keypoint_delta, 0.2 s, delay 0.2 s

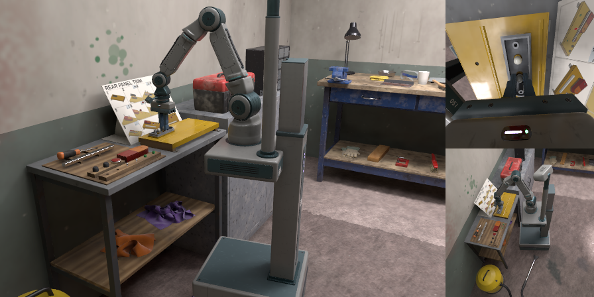R -278 512 1781, 0 100 0, -87 0 50, 13. Base. Camera 1433, 0 33 94, 100 0 0

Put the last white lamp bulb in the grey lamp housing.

R499498501515500490489501506 B500500500
